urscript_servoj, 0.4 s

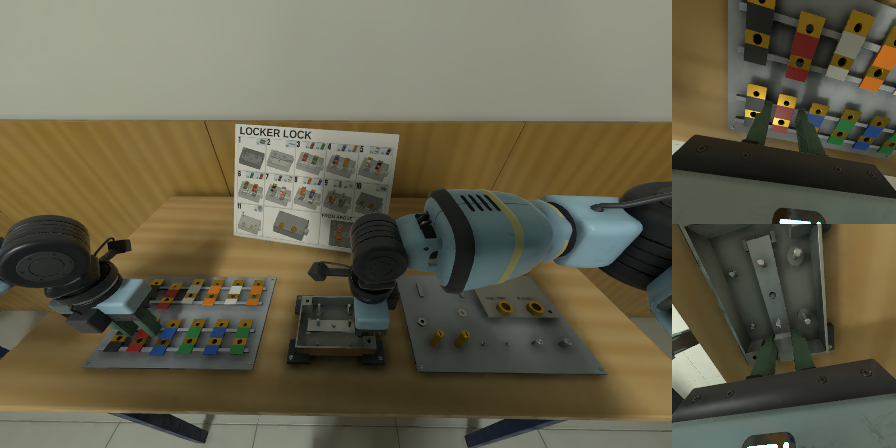R joints 122 23 -99 114 90 -81 1, 415 -51 20, 0 1 -100, 100 -1 0, 22. L joints 115 76 -91 125 87 -87 48, 401 359 28, -1 0 -100, 0 -100 0, 34. Torso joints 380. Base. Head 0 40. Camera 209 0 442, 77 0 -64, 0 -100 0
servoj([2.1359, 0.4097, -1.7359, 1.9856, 1.5685, -1.4077, 0.0107]) # right
rq_move(205) # right
servoj([2.0120, 1.3332, -1.5808, 2.1753, 1.5217, -1.5244, 0.8427]) # left
rq_move(176) # left
set_torso([0.380])
set_base([0.000, 0.000, 0.0000])
set_head([0.0011, 0.6989])

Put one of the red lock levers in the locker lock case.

servoj([2.1341, 0.4098, -1.7372, 1.9856, 1.5658, -1.4063, 0.0108]) # right
rq_move(182) # right
servoj([2.0021, 1.3330, -1.5836, 2.1753, 1.5115, -1.5144, 0.8343]) # left
rq_move(213) # left
